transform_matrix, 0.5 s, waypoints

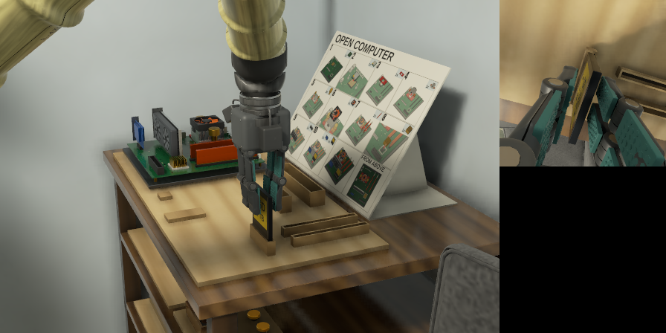R 602 -387 96, 0 -1 -100, 89 -46 1, 23. Camera -215 -1077 544, 71 62 -35, 66 -76 -1
matrix: 0.458 0.889 0.003 0.602 0.889 -0.458 -0.006 -0.387 -0.004 0.006 -1.000 0.096; gripper: 0.023

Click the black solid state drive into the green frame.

matrix: 0.459 0.888 0.001 0.602 0.888 -0.459 0.001 -0.387 0.001 0.001 -1.000 0.088
